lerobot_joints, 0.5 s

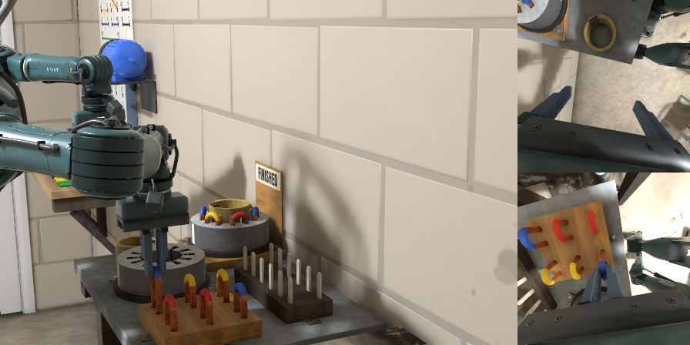R joints 89 65 -97 134 85 -85 -22, 325 -231 956, 0 0 -100, -100 -1 0, 11. L joints 118 69 -109 128 -79 90 -32, 349 269 1047, 2 1 -100, -100 0 -2, 110. Torso joints 422. Base. Camera -1 -1438 1367, 39 90 -20, 92 -40 -2
{"right_j1.pos": 89.4, "right_j2.pos": 65.1, "right_j3.pos": -96.8, "right_j4.pos": 133.6, "right_j5.pos": 84.8, "right_j6.pos": -84.9, "right_j7.pos": -21.7, "right_grip.pos": 10, "left_j1.pos": 117.6, "left_j2.pos": 68.6, "left_j3.pos": -108.5, "left_j4.pos": 128.1, "left_j5.pos": -78.8, "left_j6.pos": 89.7, "left_j7.pos": -32.1, "left_grip.pos": 100, "t1.pos": 421.8, "forward.pos": 0.0, "left.pos": 0.0, "turn_left.pos": 0.0}

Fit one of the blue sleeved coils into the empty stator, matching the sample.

{"right_j1.pos": 98.3, "right_j2.pos": 52.6, "right_j3.pos": -90.2, "right_j4.pos": 131.6, "right_j5.pos": 98.0, "right_j6.pos": -91.4, "right_j7.pos": -1.6, "right_grip.pos": 0, "left_j1.pos": 117.8, "left_j2.pos": 68.6, "left_j3.pos": -108.4, "left_j4.pos": 128.0, "left_j5.pos": -78.6, "left_j6.pos": 89.9, "left_j7.pos": -32.2, "left_grip.pos": 100, "t1.pos": 420.0, "forward.pos": 0.0, "left.pos": 0.1, "turn_left.pos": 0.0}
